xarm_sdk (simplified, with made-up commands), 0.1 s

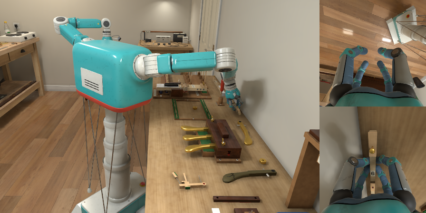R 512 -492 876, 24 -25 -94, 5 97 -25, 15, tips 0 -14 122, 15 0 122, 0 15 123, -14 0 122. L 301 442 1069, 1 0 -100, 29 -96 0, 35, tips 0 25 123, 25 0 123, 0 -24 123, -24 0 123. Base. Camera -756 -1050 1460, 67 62 -41, 68 -73 2
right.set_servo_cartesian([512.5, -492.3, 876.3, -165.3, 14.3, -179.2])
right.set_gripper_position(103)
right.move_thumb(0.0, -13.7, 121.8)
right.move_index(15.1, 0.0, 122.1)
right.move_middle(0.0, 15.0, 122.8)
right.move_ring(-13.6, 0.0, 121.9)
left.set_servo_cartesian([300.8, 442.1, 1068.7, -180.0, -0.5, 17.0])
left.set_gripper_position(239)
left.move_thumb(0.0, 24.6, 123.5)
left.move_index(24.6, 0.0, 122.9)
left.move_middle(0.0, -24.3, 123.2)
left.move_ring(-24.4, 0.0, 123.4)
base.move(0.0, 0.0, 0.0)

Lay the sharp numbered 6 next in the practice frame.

right.set_servo_cartesian([512.1, -492.4, 903.8, -165.3, 14.4, -179.2])
right.set_gripper_position(3)
right.move_thumb(0.0, -3.3, 116.2)
right.move_index(-1.9, 0.0, 112.1)
right.move_middle(0.0, -3.8, 111.9)
right.move_ring(3.7, 0.0, 112.6)
left.set_servo_cartesian([300.4, 442.2, 1068.8, -180.0, -0.6, 17.0])
left.set_gripper_position(241)
left.move_index(25.2, 0.0, 123.0)
left.move_middle(0.0, -23.9, 123.3)
left.move_ring(-24.0, 0.0, 123.2)
